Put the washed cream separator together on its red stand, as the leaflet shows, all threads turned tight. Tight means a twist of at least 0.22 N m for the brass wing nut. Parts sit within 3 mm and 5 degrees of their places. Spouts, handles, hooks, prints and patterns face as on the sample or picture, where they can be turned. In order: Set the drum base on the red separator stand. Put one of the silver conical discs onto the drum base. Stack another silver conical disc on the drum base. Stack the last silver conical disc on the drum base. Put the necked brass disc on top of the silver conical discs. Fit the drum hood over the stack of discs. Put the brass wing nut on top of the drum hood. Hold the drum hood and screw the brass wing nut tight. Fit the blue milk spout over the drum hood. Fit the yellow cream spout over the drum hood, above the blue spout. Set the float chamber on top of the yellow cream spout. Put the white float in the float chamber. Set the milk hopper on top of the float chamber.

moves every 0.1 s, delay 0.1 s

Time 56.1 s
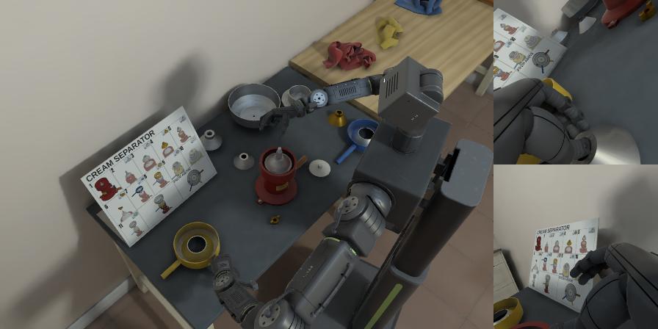C553 R518781500457545422410476536055t513505604i520573605m505573605r491534556l482533550e631760539 L480828395496598520518521404005t513472604i520454605m506453605r492466554l482468549e515738322

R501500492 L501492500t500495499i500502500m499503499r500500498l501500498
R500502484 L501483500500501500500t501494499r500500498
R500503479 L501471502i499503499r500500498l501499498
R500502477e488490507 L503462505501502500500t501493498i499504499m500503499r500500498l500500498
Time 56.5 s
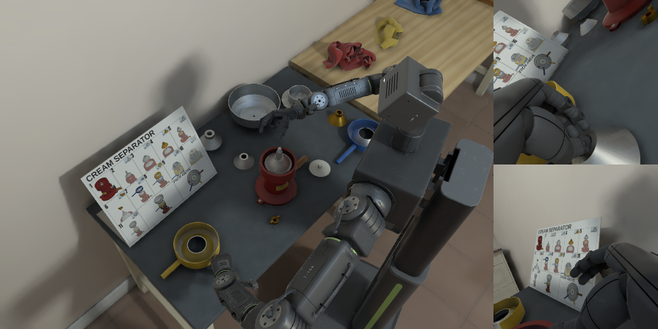C553 R518782497457546422410476536055t513505604i520573605m505573605r491534556l482533550e630759539 L480825395496598520518521404001t513469603i520455605m505455604r492466551l483468547e516736321

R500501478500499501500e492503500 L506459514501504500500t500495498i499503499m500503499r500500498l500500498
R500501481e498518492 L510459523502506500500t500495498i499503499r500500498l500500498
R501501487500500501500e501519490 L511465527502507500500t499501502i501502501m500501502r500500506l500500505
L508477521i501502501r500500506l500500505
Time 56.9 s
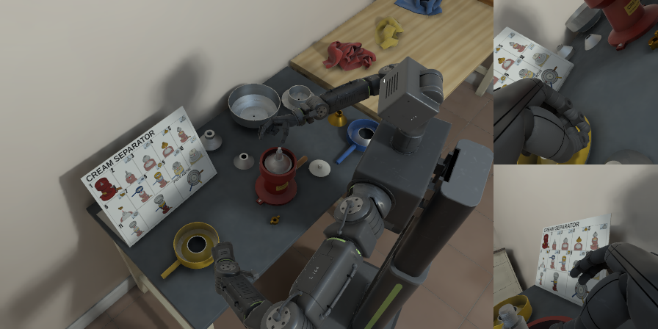C553 R518783490457545422410475536055t513505604i520573605m505573605r491534556l482533550e627758540 L482813400497598522514522403000t513465602i519457604m505458603r492466549l482467545e518732318

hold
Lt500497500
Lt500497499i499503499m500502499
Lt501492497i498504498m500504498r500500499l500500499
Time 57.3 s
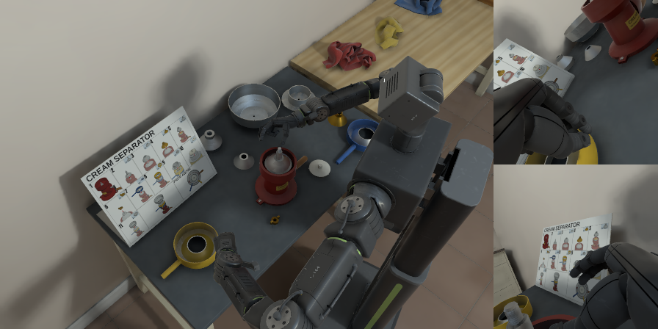C553 R517783489456545422410475536055t513505604i520573605m505573605r491534556l482533550e628761538 L483809404498597523511523403000t513466604i520458606m505458605r492466555l482467550e518731319

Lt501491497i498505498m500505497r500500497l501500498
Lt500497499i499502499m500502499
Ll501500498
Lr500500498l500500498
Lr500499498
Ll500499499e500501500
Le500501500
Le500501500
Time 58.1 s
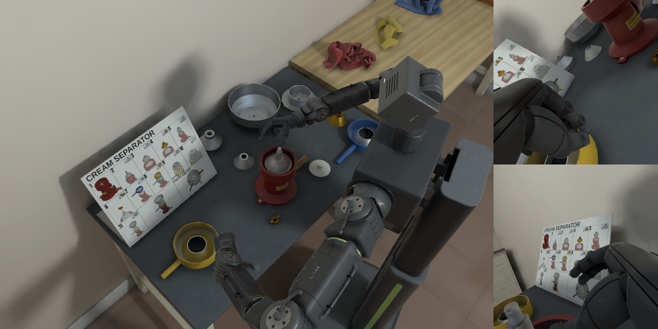C553 R517783489456545422410475536055t513505604i520573605m505573605r491534556l482533550e628762538 L483809404498597523511523403000t513465604i519458605m505459605r492466551l482467546e518731319

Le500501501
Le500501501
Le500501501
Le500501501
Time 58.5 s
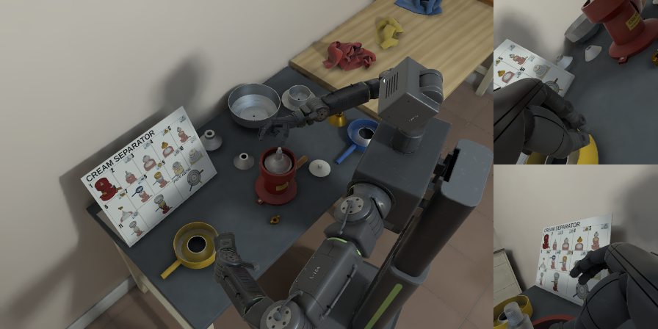C553 R518783489456545422410475536055t513505604i520573605m505573605r491534556l482533550e628762538 L483808404498597523510523403000t513465604i519458605m505459605r492466551l482466546e518731319

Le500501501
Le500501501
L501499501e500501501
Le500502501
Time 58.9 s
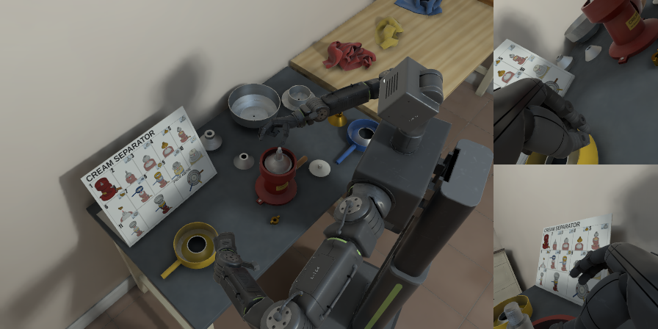C553 R518783489456545422410475536055t513505604i520573605m505573605r491534556l482533550e628762538 L483809404498597523511523403000t513465604i519458605m505459605r492466551l482466546e518731319

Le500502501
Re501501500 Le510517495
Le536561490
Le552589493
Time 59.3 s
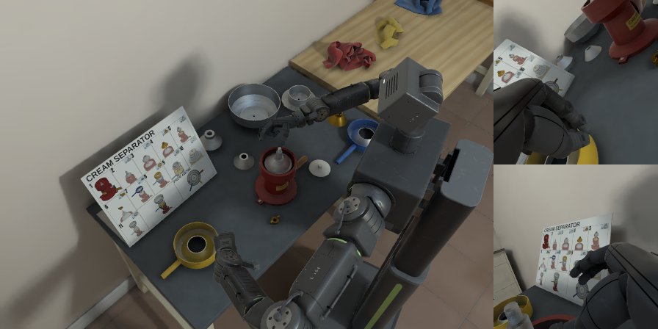C553 R518783489456545422410475536055t513505604i520573605m505573605r491534556l482533550e628762538 L483808404498597523510523403000t513465604i519458605m505459605r492466551l482466546e518732319

hold
hold
hold
hold
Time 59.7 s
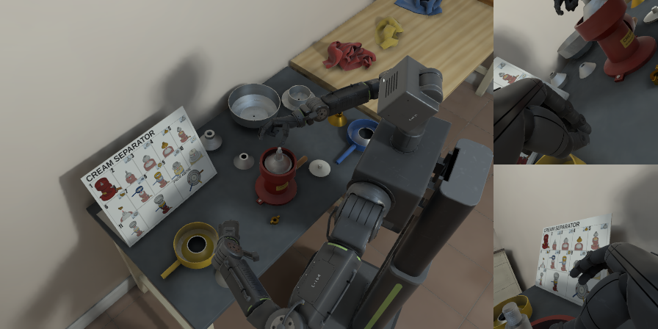C553 R517783490456545422410475536055t513505604i520573605m505573605r491534556l482533550e628762538 L486807412501596527502527404000t513465604i519458605m505459605r492466551l482466546e523749319

hold
R501499505 L499493497
R500499513e498482510 L499487499t500501500i500497500m500497500r500500501l500500501
R501497521500500499500e505493503 L500486494500499501500t500508500i502489501m500490500r500501502l500500502
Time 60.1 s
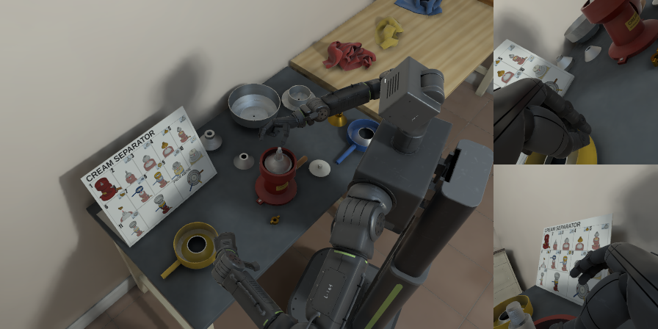C553 R518783489456545422410475536055t513505604i520573605m505573605r491534556l482533550e628762538 L483808403498597523511523403000t513465604i519458605m505459605r492466551l482466546e531754317

R503496526e510504496 L500491488499497500500t500511500i502487501m500487500r500502503l500500503
R504495524 L498500478499494500500i500490500r500501503
R504496519 L496508470498491500500
R502497511 L495515468498490500500
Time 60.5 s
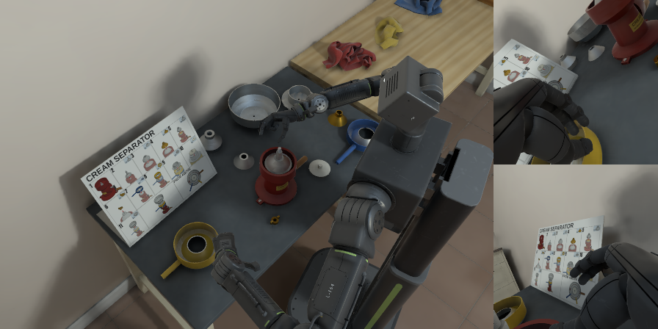C553 R518782497457546422410476536055t513505604i520573605m505573605r491534556l482533550e630761538 L482805400497597522514522403014t513474604i521447606m505447605r492467554l482466549e533751315

L495519470498490501500i500499500r500499501l500501501
L496523479498491501500m500499500
L496525487498492501500
R501500501 L498524496
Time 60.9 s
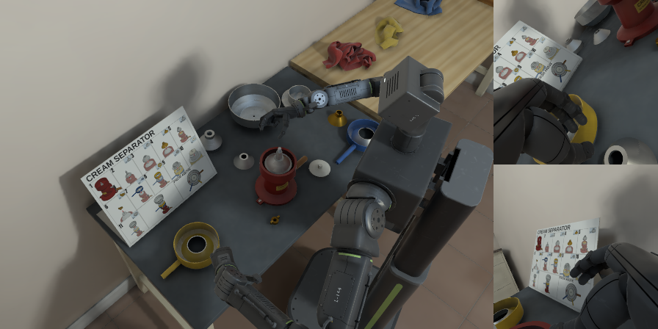C553 R518781499457546422410476536055t513505604i520573605m505573605r491534556l482533550e631762537 L480812390494598520525521405018t513476604i520445605m505445605r492466555l482467550e541755313

L498521502
L499514503
hold
hold
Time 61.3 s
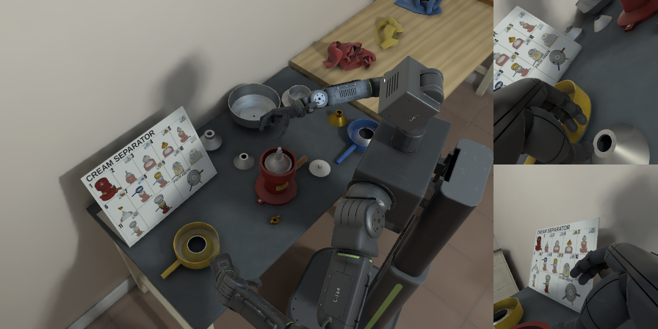C553 R518781500457546422410476536055t513505604i520573605m505573605r491534556l482533550e631762537 L479818390493598519528520406019t513476604i520445605m505445605r492466555l482467550e540757314

hold
hold
L501507502
L500514504
L499520507
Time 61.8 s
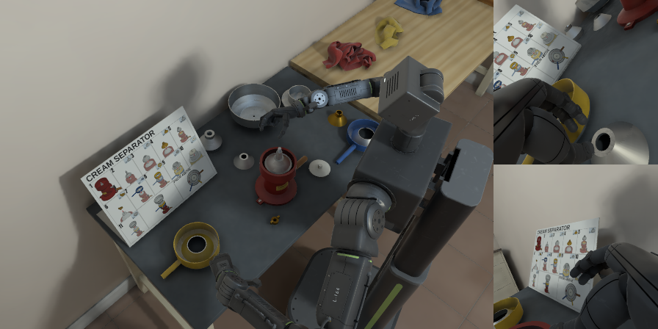C553 R518781500457546422410476536055t513505604i520573605m505573605r491534556l482533550e631762537 L479819390493598518528520406019t513476604i520445605m505445605r492466555l482467550e540757315

L499522507
L499519507
L500515505
L501513503t499504502
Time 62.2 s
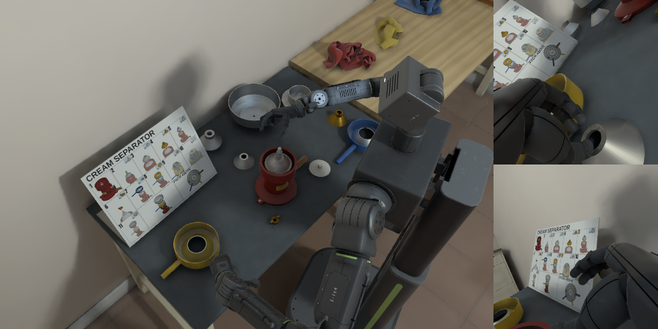C553 R518781500457546422410476536055t513505604i520573605m505573605r491534556l482533550e631762537 L479825393493598519528520406015t513473603i520445605m505445605r492466555l482467550e539762317

hold
R501499499
hold
hold
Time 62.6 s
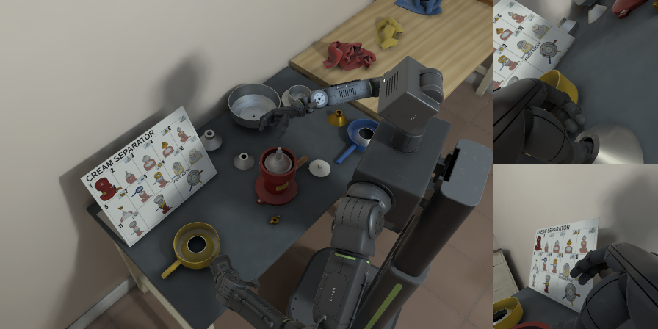C553 R518781500457546422410476536055t513505604i520573605m505573605r491534556l482533550e631762537 L479828394493598518528519406019t512476605i520445605m505445605r492466555l482467550e539764319

hold
L501491496t501500500
L501481493e498482490
L500466488e498473486
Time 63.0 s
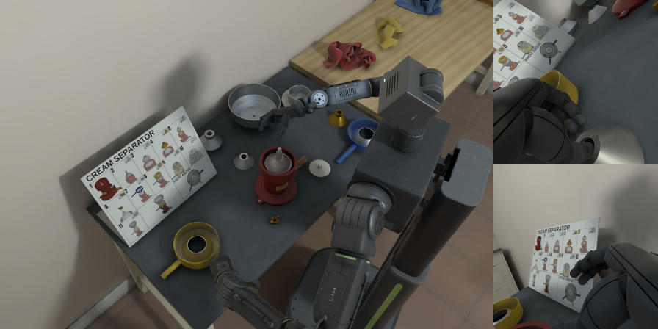C553 R518781500457546422410476536055t513505604i520573605m505573605r491534556l482533550e631762537 L479827393493598518528520406019t512477605i520445605m505445605r492466555l482467550e539764318

L496455485
L489445482
L482440481
L478439480
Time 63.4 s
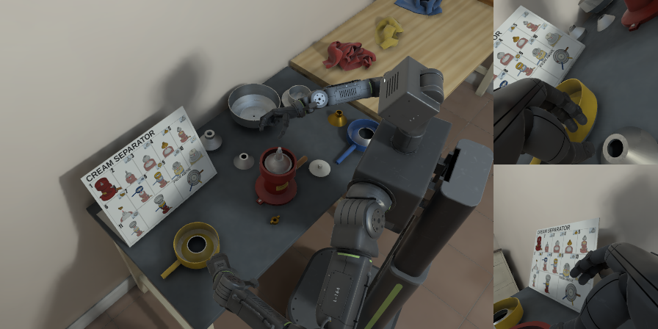C553 R518781499457546422410476536055t513505604i520573605m505573605r491534556l482533550e631762537 L477813388493598518528520406019t513477605i520445605m505445605r492466555l482467550e539755314

L479443481
L484454483
L492468487
R501499500 L503491493
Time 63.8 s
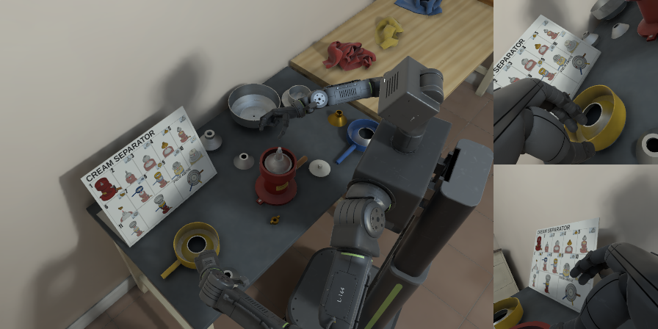C553 R518781500457546422410476536055t513505604i520573605m505573605r491534556l482533550e631762537 L470796382493598518528520406019t513477605i520445605m505445605r492466555l482467550e539750312

L513512500e508503498
L522532506
L527544510
L525550513
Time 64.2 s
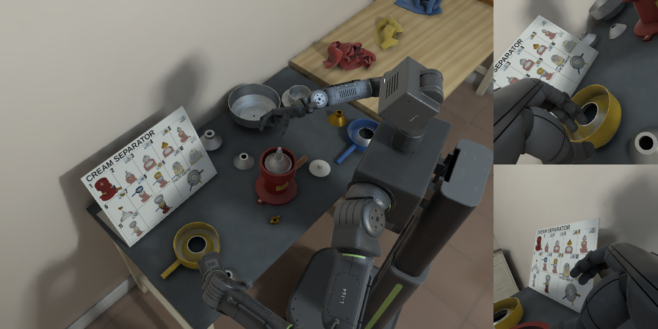C553 R518781500457546422410476536055t513505604i520573605m505573605r491534556l482533550e631762537 L474800382493598518528520406019t513477605i520445605m505445605r492466555l482467550e541751311

L519550514
L511542513
L505532510
L502519506
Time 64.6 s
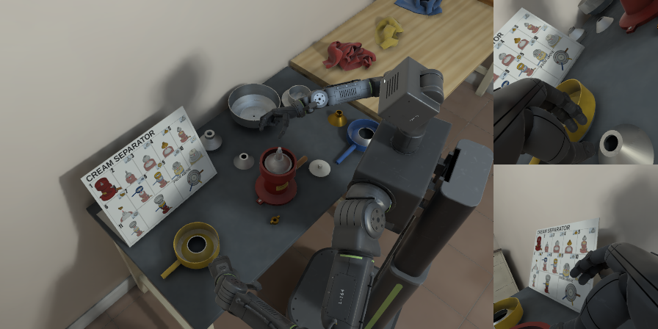C553 R518781500457546422410476536055t513505604i520573605m505573605r491534556l482533550e631762538 L479815387493598518528520406019t513477605i520445605m505445605r492466555l482467550e543756313

hold
L501502501
hold
hold
L500506502
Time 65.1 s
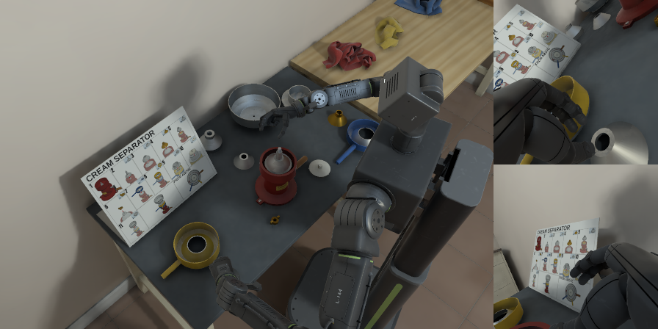C553 R518781500457546422410476536055t513505604i520573605m505573605r491534556l482533550e631762538 L479819388493598518528520406019t513477605i520445605m505445605r492466555l482467550e542758314

L500514504
L499520506e493510508
L499522507
L499519507
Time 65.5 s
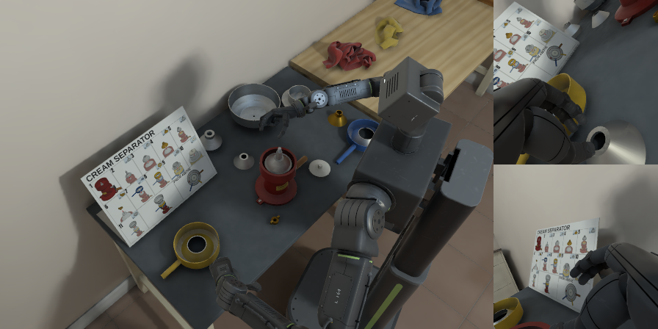C553 R518781500457546422410476536055t513505604i520573605m505573605r491534556l482533550e631762538 L479822389493598518528520406019t513477605i520445605m505445605r492466555l482467550e541760315

L499515505
L499513504
hold
Lt499501500
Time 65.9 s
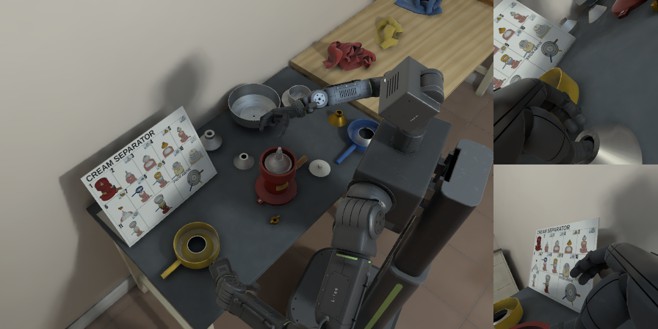C553 R518781500457546422410476536055t513505604i520573605m505573605r491534556l482533550e631762537 L478828391493598518528520406018t513476605i520445605m505445605r492466555l482467550e540763318

hold
hold
Lt500502500
L501495498
L502486495
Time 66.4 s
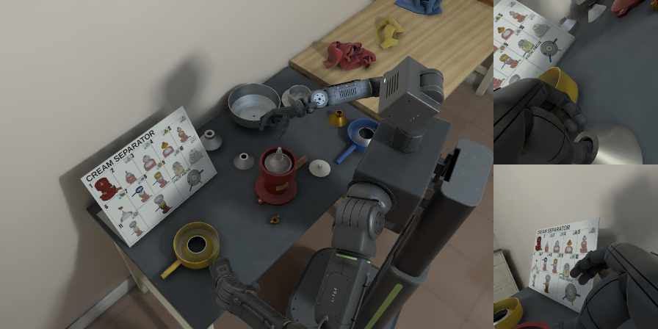C553 R518781500457546422410476536055t513505604i520573605m505573605r491534556l482533550e631762537 L479828391493598518528520406018t512476605i520445605m505445605r492466555l482467550e540763318

L503475490
L504465486t500499500
L503462484
L502466485
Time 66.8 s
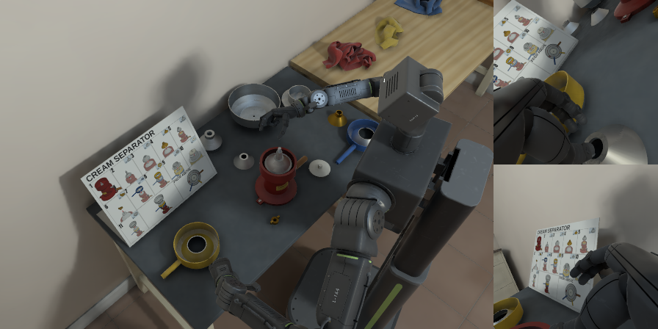C553 R518781500457546422410476536055t513505604i520573605m505573605r491534556l482533550e631762537 L479822388493598518528520406020t512477605i520445605m505445605r492466555l482467550e541759315

L500470487
L499472487
L500477488
L502487492
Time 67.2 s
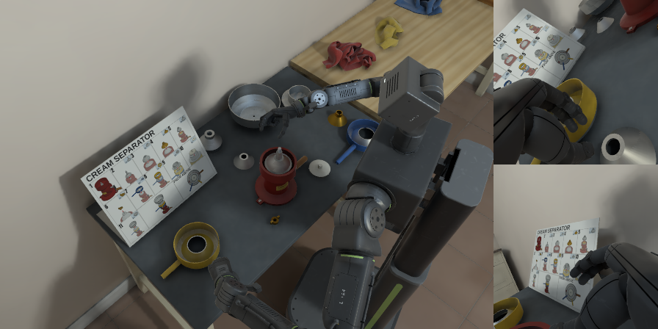C553 R518781500457546422410476536055t513505604i520573605m505573605r491534556l482533550e631762537 L479812384493598518528520406019t512476605i520445605m505445605r492466555l482467550e544754312

L503502498e501498499
L503518505e494501502
L502527509
L500529510
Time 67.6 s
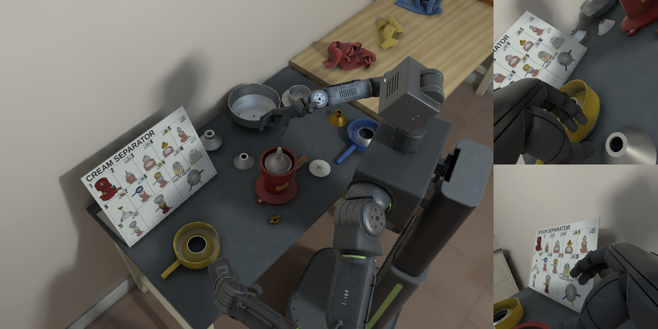C553 R518781500457546422410476536055t513505604i520573605m505573605r491534556l482533550e631762537 L479810382493598518528520406019t512476605i520445605m505445605r492466555l482467550e545754311

L500522508
hold
L501505502
hold
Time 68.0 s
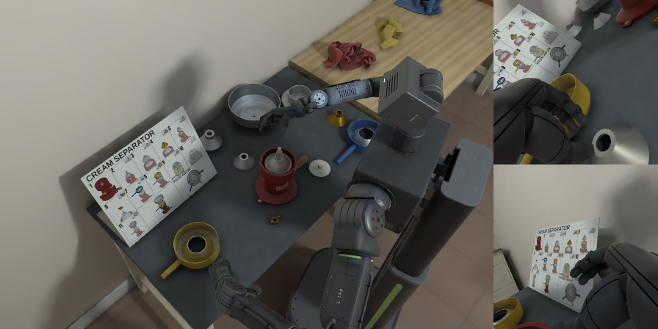C553 R518781500457546422410476536055t513505604i520573605m505573605r491534556l482533550e631762537 L479818385493598518528520406019t512476605i520445605m505445605r492466555l482467550e542756313

hold
hold
L500506502
L500514504
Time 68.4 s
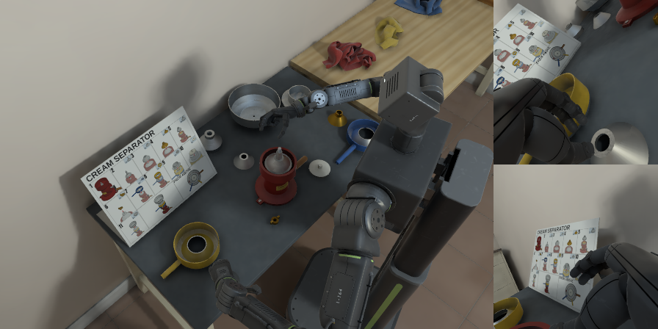C553 R518781500457546422410476536055t513505604i520573605m505573605r491534556l482533550e631762537 L479819385493598518528520406019t512476605i520445605m505445605r492466555l482467550e542756313

L499520506
L499522507
L499519506
L500515505
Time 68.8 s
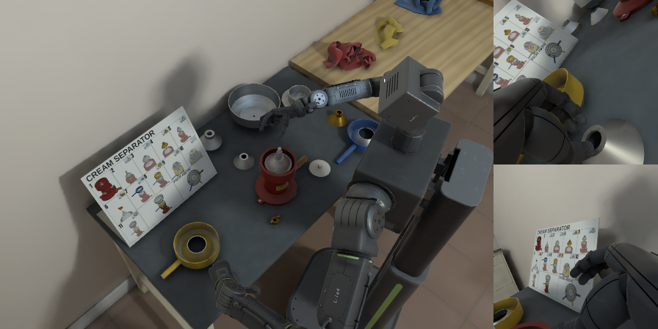C553 R518781500457546422410476536055t513505604i520573605m505573605r491534556l482533550e631762537 L478825387493598519528520406016t513474604i520445605m505445605r492466555l482467550e541760315

L500514503t500504501
R499500499
hold
Lt500502500
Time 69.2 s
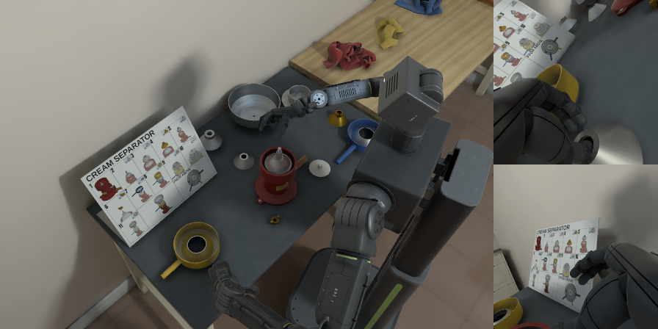C553 R518781500457546422410476536055t513505604i520573605m505573605r491534556l482533550e631762537 L478828389493598518528519406017t513475604i520445605m505445605r492466555l482467550e540763317

hold
Lt500503500
hold
L501495498t501502501
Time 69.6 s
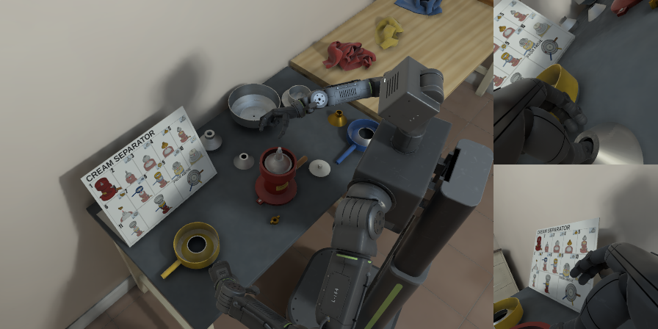C553 R518781499457546422410476536055t513505604i520573605m505573605r491534556l482533550e631762537 L478828388493598518528519406019t512476604i520445605m505445605r492466555l482467550e541763317

R502499500500501501500 L502487495
R502499500 L503475491
L504464489t500499500
L504460489e505474486
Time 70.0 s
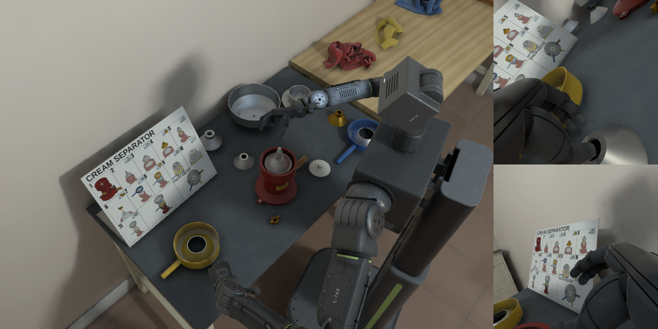C553 R518781499456545423410475537055t513505604i520573605m505573605r491534556l482533550e631762537 L479824387493598518528520406020t513478605i520445605m505445605r492466555l482467550e541760316

L504464491e505478489
L503469493
L502472494
L502478492
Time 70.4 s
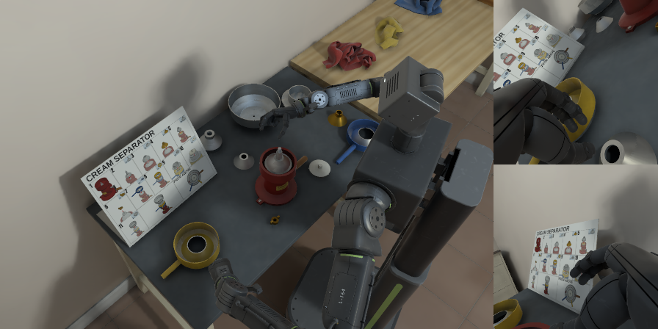C553 R518781500456545423410475537055t513505604i520573605m505573605r491534556l482533550e631762537 L479812384493598518528520406020t513477605i520445605m505445605r492466555l482467550e543753312

L502488491
L502503492
L500519497
L499528501
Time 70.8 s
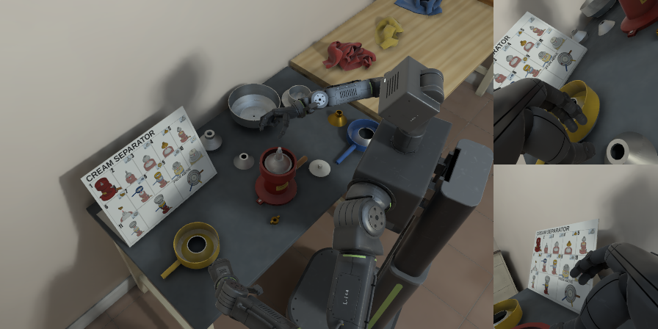C553 R518781500456545423410475537055t513505604i520573605m505573605r491534556l482533550e631762537 L480809381493598518528520406020t513477605i520445605m505445605r492466555l482467550e546752311

L499529505
L499522505
hold
hold
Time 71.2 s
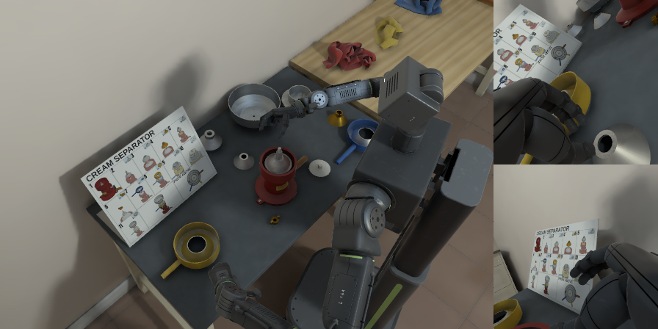C553 R518781500456545423410475537055t513505604i520573605m505573605r491534556l482533550e631762537 L479818382493598518528520406020t513477605i520445605m505445605r492466555l482467550e544756312

hold
hold
L501507502e495501502
L500514504
L499521506
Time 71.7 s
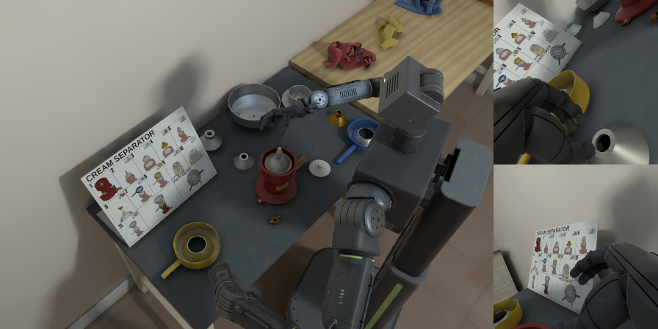C553 R518781500456545423410475537055t513505604i520573605m505573605r491534556l482533550e631762537 L479819383493598518528520406020t513477605i520445605m505445605r492466555l482467550e544756313

L498522507
L499519506
L500516505
L500514503
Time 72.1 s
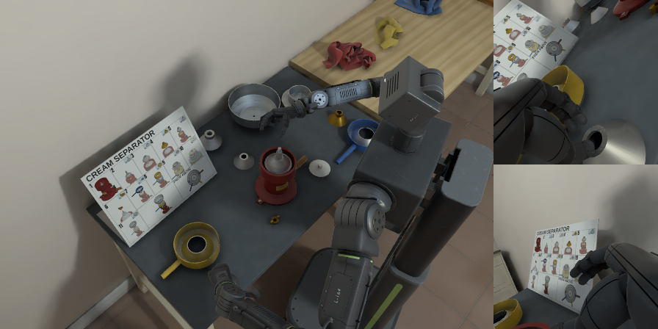C553 R518781500456545423410475537055t513505604i520573605m505573605r491534556l482533550e631762537 L478825385493598518528520406016t513474604i520445605m505445605r492466555l482467550e541759315

hold
hold
hold
hold
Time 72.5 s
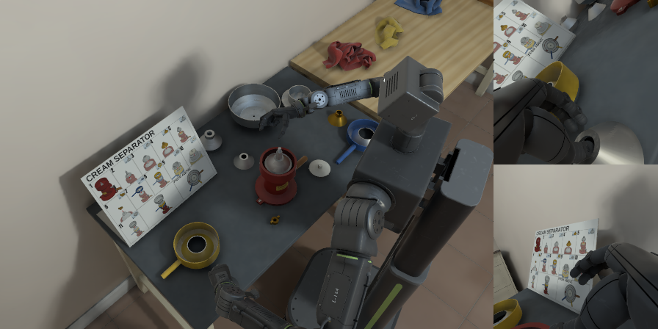C553 R518781500456545423410475537055t513505604i520573605m505573605r491534556l482533550e631762537 L478828386493598518528519406018t513476605i520445605m505445605r492466555l482467550e541762316

hold
R500500500500499500500 L502492497t499501500
L502483493
R501500500500499499500 L503471487
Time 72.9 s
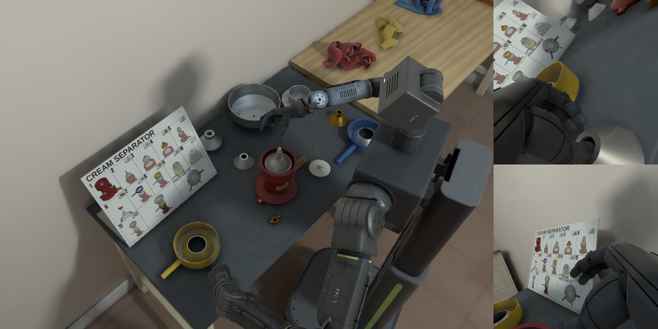C553 R518781500456545422410475537055t513505604i520573605m505573605r491534556l482533550e631762537 L478827385493598518528520406019t513476605i520445605m505445605r492466555l482467550e541761316

L503465482
R501499500 L503467481
L502472481
L502477482t501500500
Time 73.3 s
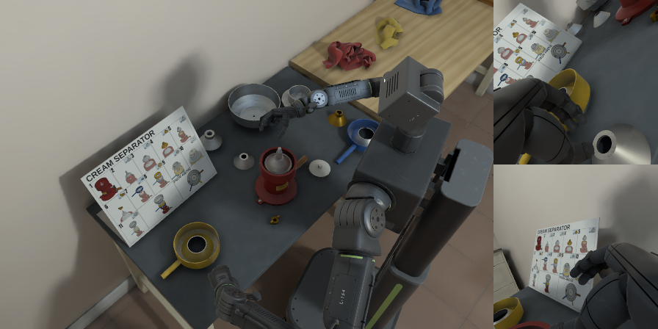C553 R518781500457546422410476536055t513505604i520573605m505573605r491534556l482533550e631762537 L479817380493598518528520406019t512477605i520445605m505445605r492466555l482467550e545756312

L501480484e509491494
L502485490e506493496
L503492498
L503504507
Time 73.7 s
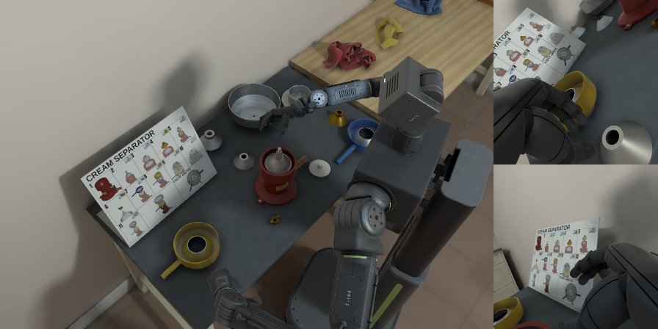C553 R518781500457546422410476536055t513505604i520573605m505573605r491534556l482533550e631762537 L479811375493598518528520406019t513477605i520445605m505445605r492466555l482467550e548753310

L502516513
L500522514
L499521511
L499514506
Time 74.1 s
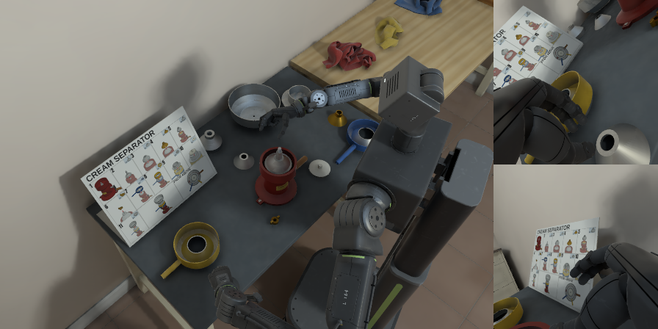C553 R518781500457546422410476536055t513505604i520573605m505573605r491534556l482533550e631762537 L479816379493598518528520406019t513477605i520445605m505445605r492466555l482467550e546754311

hold
L501502501
hold
hold
hold
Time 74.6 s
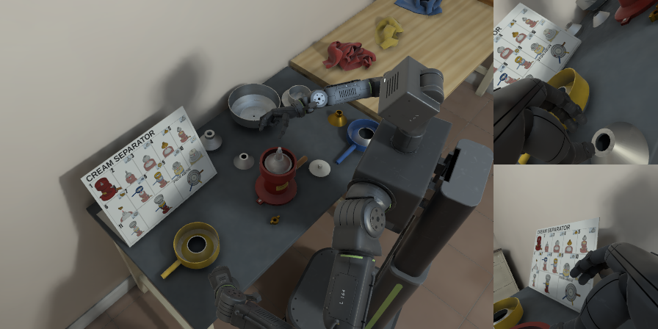C553 R518781500457546422410476536055t513505604i520573605m505573605r491534556l482533550e631762537 L479819380493598518528520406019t513477605i520445605m505445605r492466555l482467550e545755312

hold
L501507502
L500514504e493505504
L499520506
L498521507
L499519506
